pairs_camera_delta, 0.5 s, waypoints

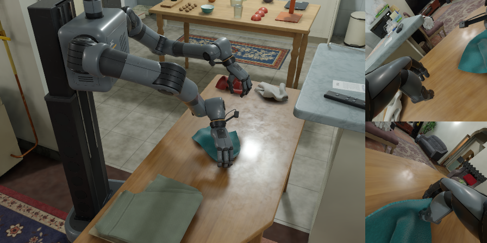R 171 157 1376, 2 89 46, 17 45 -88, 32, tips 17 23 123, 26 71 125, 6 72 125, -15 70 121. L 253 -135 1584, 2 83 56, -84 -29 45, 35, tips 17 -21 123, 26 -73 124, 6 -73 124, -15 -73 121. Base. Camera 1657, -1 -82 -57

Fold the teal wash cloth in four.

R: position x=-2 y=+0 z=+1 rotation rx=+1.7 ry=-4.4 rz=-2.3 grip=-12 thumb thumb_x=+0 thumb_y=+5 thumb_z=+0 index index_x=+0 index_y=-7 index_z=+0 middle middle_x=+0 middle_y=-8 middle_z=+0 ring ring_x=+0 ring_y=-7 ring_z=+0 | L: position x=-1 y=+0 z=-1 grip=-1 thumb thumb_x=+0 thumb_y=+0 thumb_z=+0 index index_x=+0 index_y=+0 index_z=+0 middle middle_x=+0 middle_y=+0 middle_z=+0 ring ring_x=+0 ring_y=+1 ring_z=+0 | base forward=+0 left=+0 turn_left=+0.0
